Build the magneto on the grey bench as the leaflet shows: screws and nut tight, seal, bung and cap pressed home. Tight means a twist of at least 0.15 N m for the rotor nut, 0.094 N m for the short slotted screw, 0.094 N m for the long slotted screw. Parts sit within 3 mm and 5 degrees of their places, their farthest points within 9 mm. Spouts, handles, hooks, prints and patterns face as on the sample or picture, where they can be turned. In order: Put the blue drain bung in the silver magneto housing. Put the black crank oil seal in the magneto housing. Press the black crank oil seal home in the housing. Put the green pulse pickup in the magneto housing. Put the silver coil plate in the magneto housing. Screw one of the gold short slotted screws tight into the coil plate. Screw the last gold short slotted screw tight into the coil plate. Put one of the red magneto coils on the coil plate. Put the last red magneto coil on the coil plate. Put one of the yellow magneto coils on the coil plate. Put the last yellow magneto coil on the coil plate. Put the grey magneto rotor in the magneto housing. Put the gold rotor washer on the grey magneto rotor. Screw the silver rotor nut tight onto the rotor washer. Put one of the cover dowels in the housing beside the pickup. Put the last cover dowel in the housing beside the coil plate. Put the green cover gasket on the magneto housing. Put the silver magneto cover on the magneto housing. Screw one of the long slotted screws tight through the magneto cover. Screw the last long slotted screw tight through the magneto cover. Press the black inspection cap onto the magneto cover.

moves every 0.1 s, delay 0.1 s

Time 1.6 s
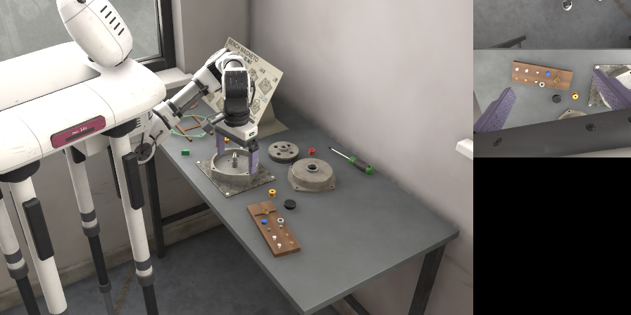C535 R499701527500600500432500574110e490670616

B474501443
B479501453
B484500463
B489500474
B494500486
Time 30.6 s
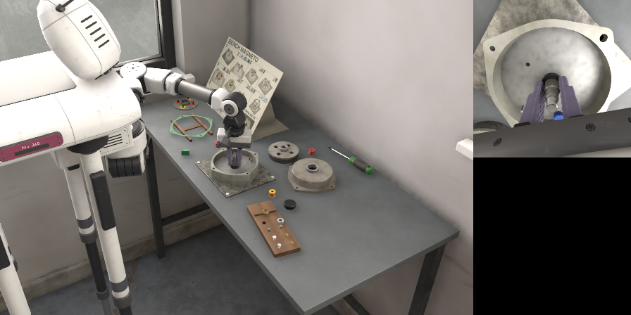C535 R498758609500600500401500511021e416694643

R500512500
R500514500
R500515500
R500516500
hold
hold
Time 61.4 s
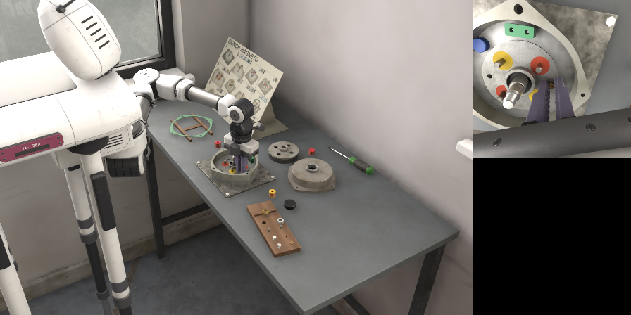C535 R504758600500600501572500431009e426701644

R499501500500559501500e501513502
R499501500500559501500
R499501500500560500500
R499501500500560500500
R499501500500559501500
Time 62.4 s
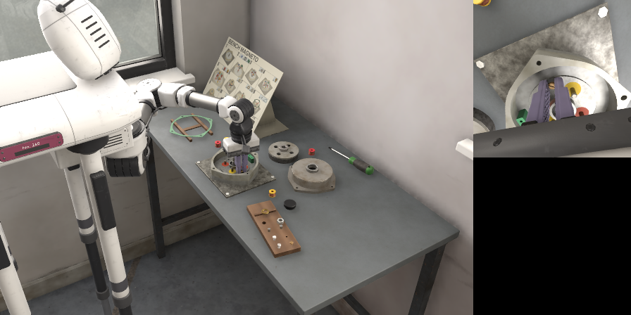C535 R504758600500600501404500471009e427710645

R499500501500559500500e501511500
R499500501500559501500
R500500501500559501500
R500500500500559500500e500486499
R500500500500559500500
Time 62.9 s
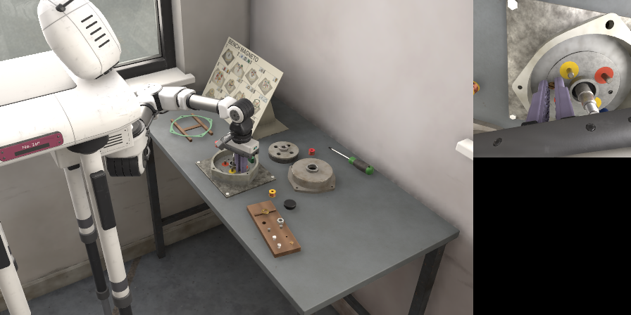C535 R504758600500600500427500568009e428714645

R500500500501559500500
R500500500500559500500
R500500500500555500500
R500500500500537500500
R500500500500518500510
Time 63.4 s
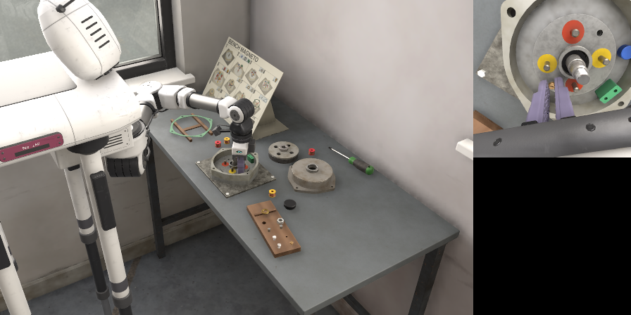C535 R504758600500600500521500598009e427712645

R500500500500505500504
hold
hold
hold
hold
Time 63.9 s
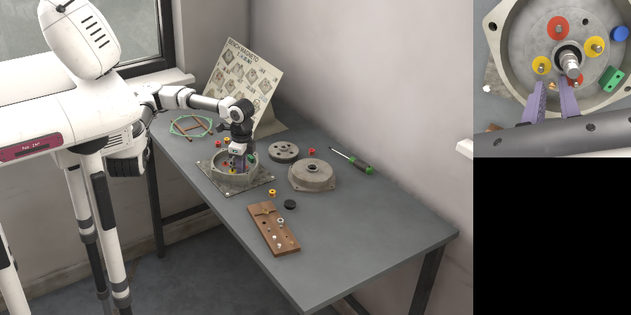C535 R504758600500600500536500593014e427713645

hold
hold
R500500500500477500500
R500500500500454500500
R500500500500442500500
R500500500500442500500
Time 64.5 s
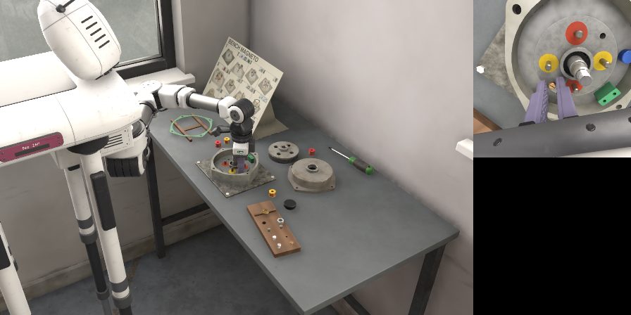C535 R504758600500600500495500600013e427712645

R500500500500442500500e499496500
R499500500500441500500
R500500501500441500500
R500500501500441500500
R500500500500442500500
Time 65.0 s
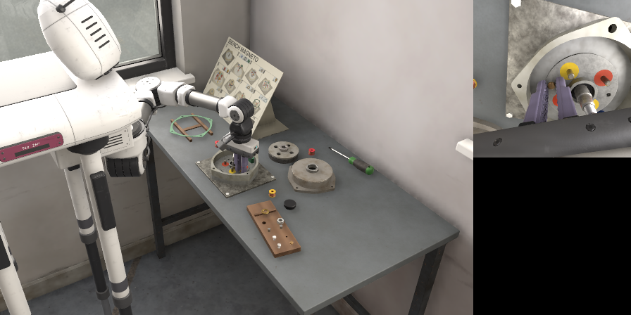C535 R504758600500600501412500547013e427708645

R500500500500442500500
R500500500500441500500
R500500500500441500500
R499500500500441500500e499493499
R500500500500442499500
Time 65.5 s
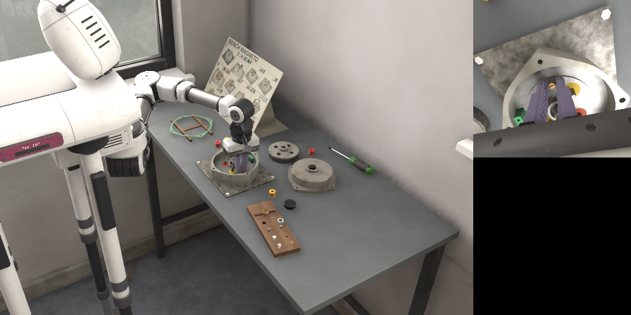C535 R504758600500600501415500448013e426703644

R500500500500442499500
R500500500500441500500
R500500500500441500500
R500500500500441500500
R500500500500442500500
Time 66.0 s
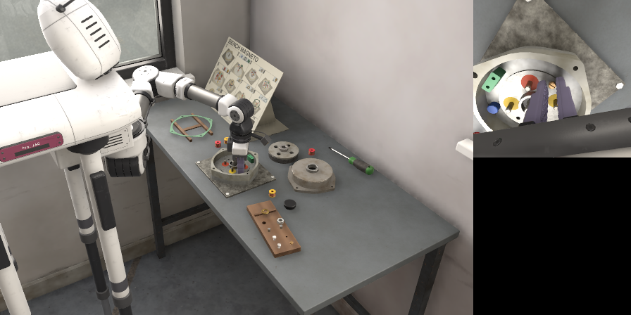C535 R504759600500600501502501400013e425697643

R500500500500442500500
R500500500500441500500e500488497
R500500500500441500500
R500500500500441499500
R500500501500441500500
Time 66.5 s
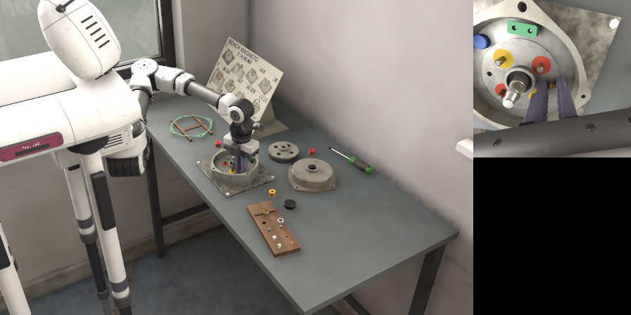C535 R504759600500600501587500451013e425690642

R500499500500442500500
R500499500500442500500e500486495
R500500500500442500500e500503501
R500501500500445500500e500506502
R500500500500462500500
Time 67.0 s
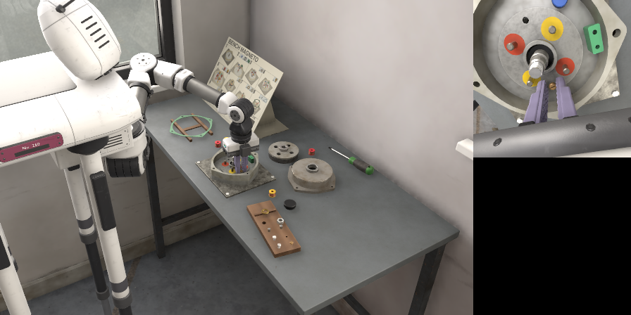C535 R504758600500600500587500549013e425685640

R500500500500482500500
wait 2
R500500500
R500500500500500500487
hold
R500500500
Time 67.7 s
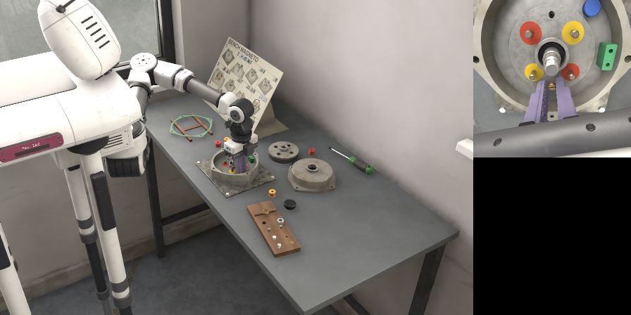C535 R504759600500600501572500569013e425685640

hold
hold
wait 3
R500500500500523500500
R500500500500547500500
R500500500500558500500
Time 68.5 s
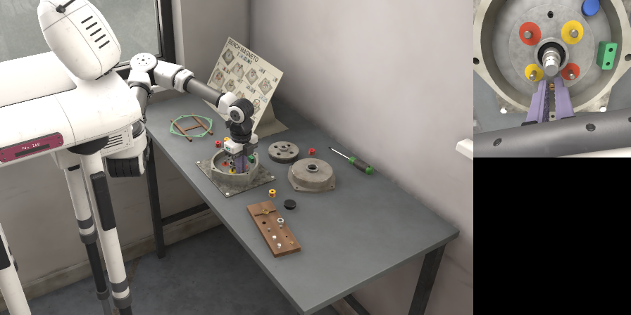C535 R504759600500600500579500561009e425685640

R500500500500559500500
R500500499500559500500e499518506
R500500499500559500500
R499500499500559500500
R499500499500559500500
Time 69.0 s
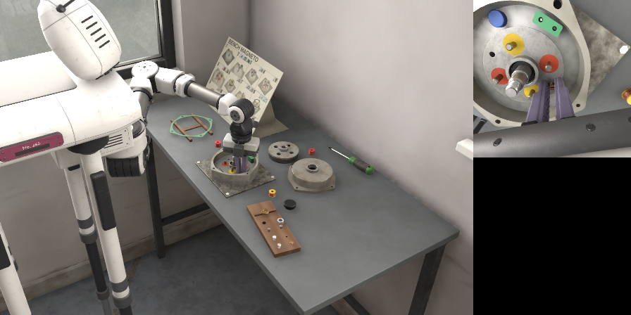C535 R504759600500600501593500463009e425693643

R499500499500559500500
R499500500500559501500
R498500500500559501500
R498500500500559501500e501514502
R498500500500559501500
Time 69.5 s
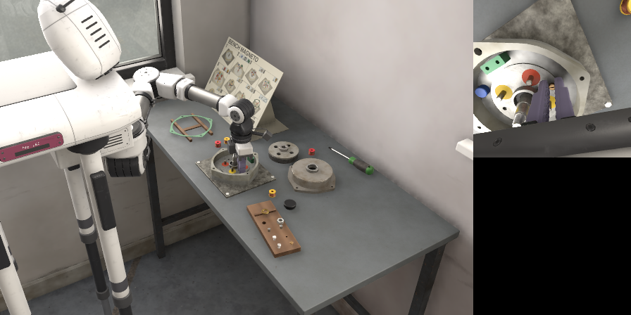C535 R504759600501600501515501401009e426699644

R498500500500559501500
R498500500500559501500
R498500501500559501500
R499500501500559501500
R499500501500559501500
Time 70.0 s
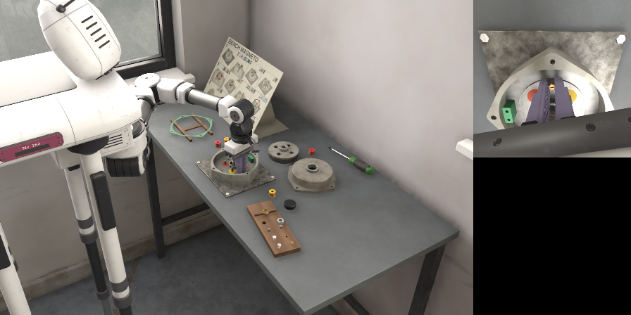C535 R504759599501600500422501438009e426705644

R499500501501559500500
R499500501501559500500e500510501
R499500501500559500500
R500500501500559501500
R500500501500559500500
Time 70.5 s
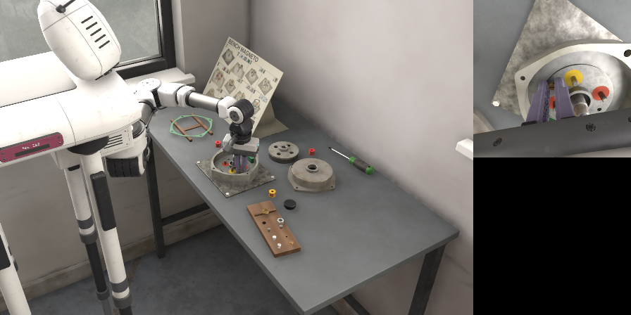C535 R504759599500600500407500536009e427710645

R500500501501559500500
R500500501501559500500
R501500501500559500500
R501500501500559500500
R501500500500556500500
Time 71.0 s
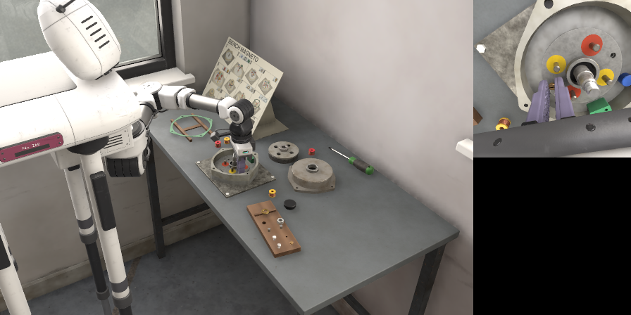C535 R503759600500600501485499599009e427713645

R501500500500538499500
R501500500500518499510
R501500500500505500504
hold
hold
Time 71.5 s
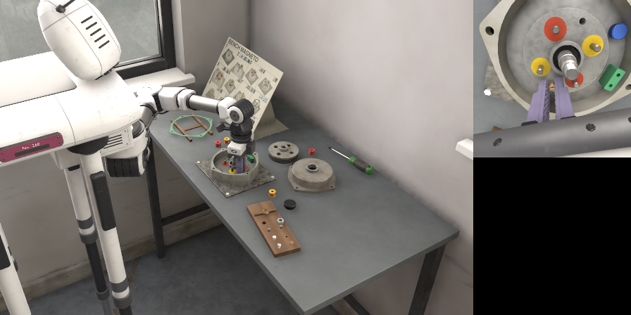C535 R504759600500600501540500592009e428714645

hold
hold
hold
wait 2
R499500500500477499500e499501500
R499500500500453499500
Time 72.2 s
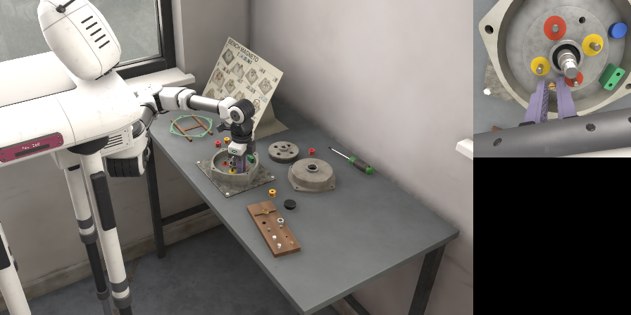C535 R504759600500600501540500592013e428714645

R500500500500442500500
R500500500500441500500
R500500500500441500500e500497500
R500500500500441500500
R500500500499441500500
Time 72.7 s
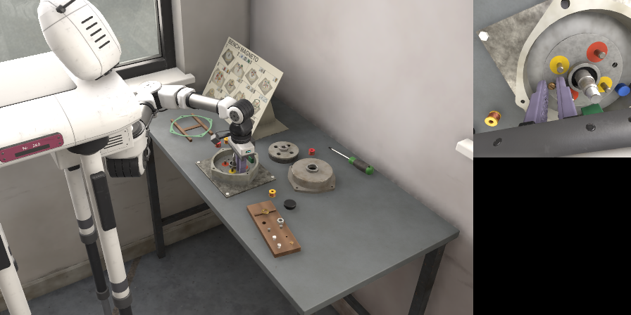C535 R504759600500600501450499586013e427712645

R500501500500441500500
R500500500500441500500
R500499499500441500500
R500499500500441500500
R500500500500441500500
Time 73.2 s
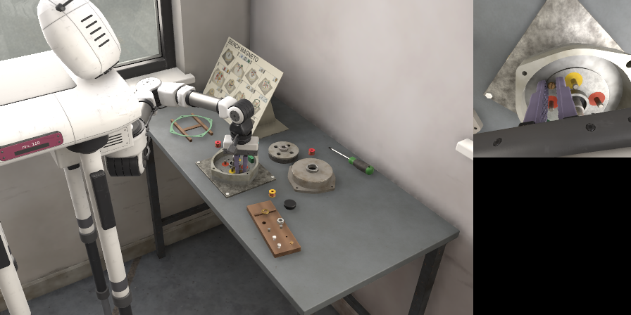C535 R504759600500600501400500500013e427708645

R500500500500441499500
R500500500500441499500
R500500500500441500500
R500500500500441500500e500494499
R500500500500441500500
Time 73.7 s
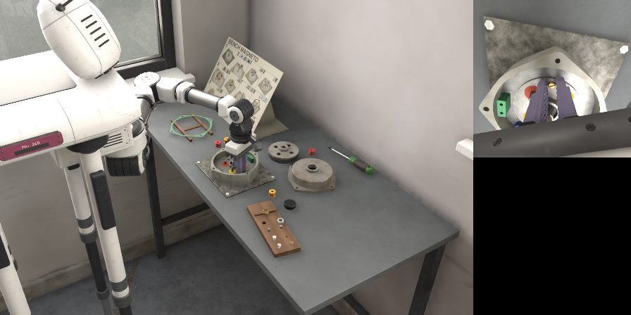C535 R504759600500600501450501414013e426703644

R500499500500441500500
R500499501500441500500
R500500501500441500500
R500500500500440499500
R500500500500441499500
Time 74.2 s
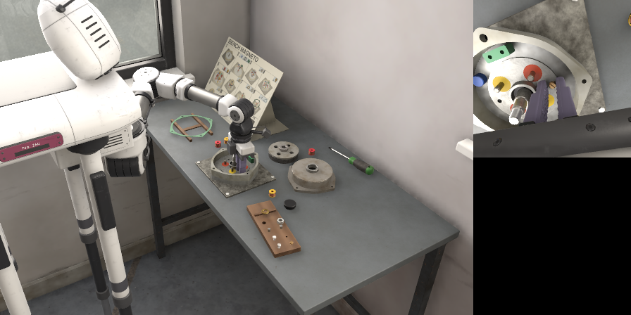C535 R504759600500600501549501413013e426698643

R500500500500441500500
R500500500500441500500e499489498
R500500500500441500500
R500500500500441500500
R500499500500441500500
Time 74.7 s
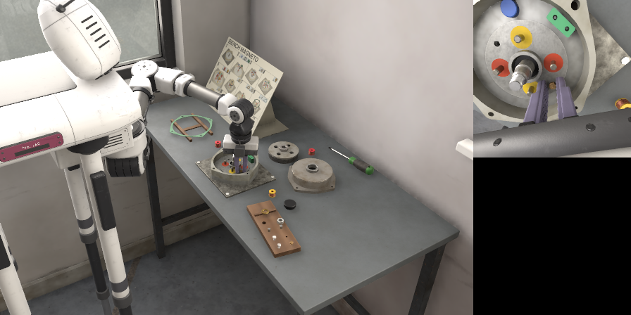C535 R504759600500600501600500499013e425691642

R500499500500444500500
R499500500500462500500
R500500500500483500500
R500500500500495500500
hold
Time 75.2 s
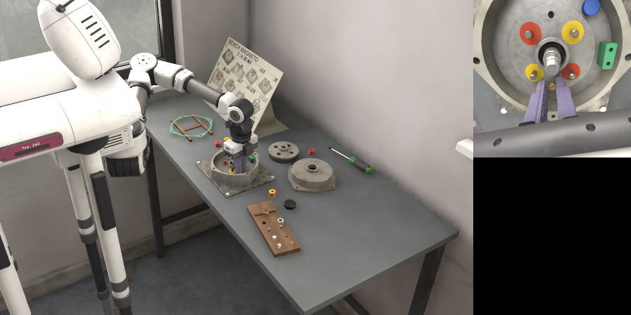C535 R504758600500600501573499569013e425684640

hold
R500500500500501500487
hold
hold
hold
